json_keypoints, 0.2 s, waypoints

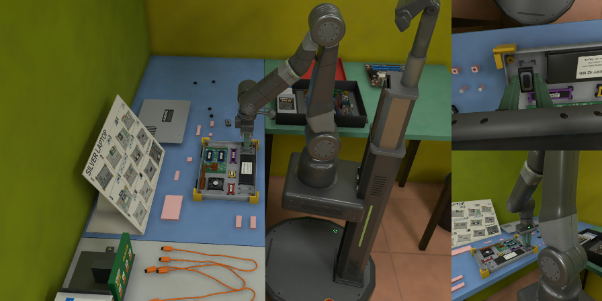R 335 -12 52, 0 -1 -100, -17 98 -1, 20. Base. Camera 95 1314 1151, 18 -74 -65, -97 -24 0
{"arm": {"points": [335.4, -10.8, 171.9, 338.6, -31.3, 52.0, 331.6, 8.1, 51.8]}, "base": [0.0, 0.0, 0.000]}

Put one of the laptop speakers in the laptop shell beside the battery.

{"arm": {"points": [335.9, -7.4, 162.7, 337.3, -17.4, 42.7, 333.7, 2.5, 42.7]}, "base": [-0.2, 0.1, 0.000]}
